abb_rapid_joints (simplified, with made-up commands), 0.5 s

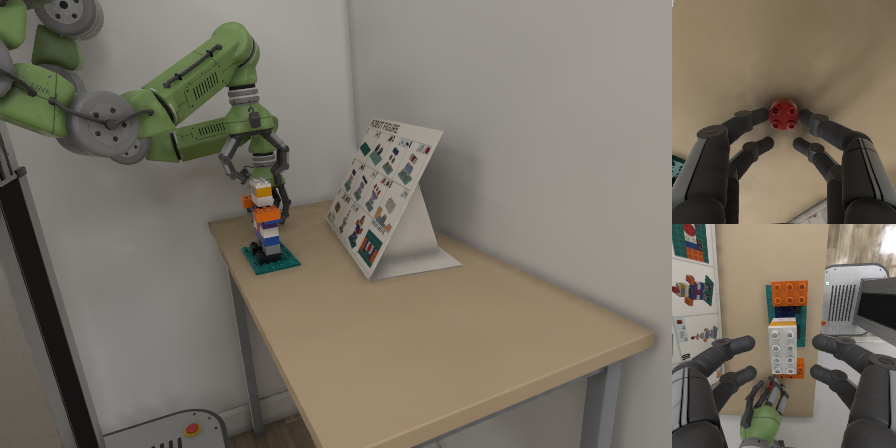R joints -29 -39 86 70 115 152 -35, 381 -35 184, 5 1 -100, -100 0 -5, 57, tips 19 -36 138, 18 37 138, -18 37 138, -18 -39 138. L joints -4 -22 54 67 138 121 -6, 442 173 21, 0 0 -100, 85 52 0, 30, tips 18 22 147, 18 -23 147, -18 -19 146, -18 19 146. Torso joints 721. Base. Camera 199 -948 363, 34 89 -31, 92 -38 -8
T_ROB_R: MoveAbsJ [-29.3,-39.4,86.3,70.3,114.9,152.4,-34.8], v10, fine, tool0;
T_ROB_R: g_MoveTo 57.0;
T_ROB_R: Set_thumb [19.2,-36.5,137.7];
T_ROB_R: Set_index [18.4,36.6,137.6];
T_ROB_R: Set_middle [-18.4,36.5,137.6];
T_ROB_R: Set_ring [-18.4,-39.2,138.0];
T_ROB_L: MoveAbsJ [-4.1,-22.3,53.6,66.7,138.2,121.4,-6.2], v10, fine, tool0;
T_ROB_L: g_MoveTo 29.8;
T_ROB_L: Set_thumb [18.4,22.3,146.8];
T_ROB_L: Set_index [18.4,-23.5,147.3];
T_ROB_L: Set_middle [-18.4,-19.1,146.5];
T_ROB_L: Set_ring [-18.4,18.8,146.5];
Set_torso [720.7];
Set_base [0.0,0.0,0.0];

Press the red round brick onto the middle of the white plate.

T_ROB_R: MoveAbsJ [-14.5,-41.5,93.3,67.3,107.9,160.7,-44.5], v200, fine, tool0;
T_ROB_R: g_MoveTo 60.1;
T_ROB_R: Set_thumb [18.2,-38.3,138.9];
T_ROB_R: Set_index [18.4,37.8,138.4];
T_ROB_R: Set_middle [-18.4,37.8,138.5];
T_ROB_R: Set_ring [-18.4,-39.0,138.4];
T_ROB_L: MoveAbsJ [-4.1,-22.2,53.6,66.7,138.2,121.3,-6.2], v10, fine, tool0;
T_ROB_L: g_MoveTo 29.2;
T_ROB_L: Set_thumb [18.3,22.6,146.6];
T_ROB_L: Set_index [18.4,-22.5,146.9];
T_ROB_L: Set_middle [-18.4,-9.8,146.5];
T_ROB_L: Set_ring [-18.4,9.5,146.5];
